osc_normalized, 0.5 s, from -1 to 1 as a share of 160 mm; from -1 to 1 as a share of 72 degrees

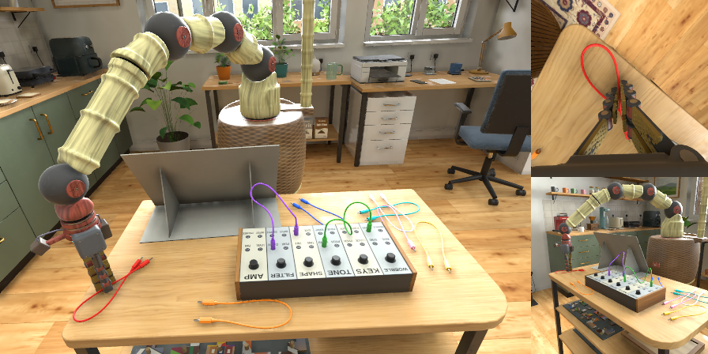R 682 -397 18, 0 0 -100, -76 -65 0, 3. Base. Camera 1210 -8 576, -88 1 -48, 3 100 -4

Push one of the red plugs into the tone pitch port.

[0.006, -0.001, 0.143, 0.000, 0.001, -0.005, 1.00, 0.000, 0.000, 0.000]
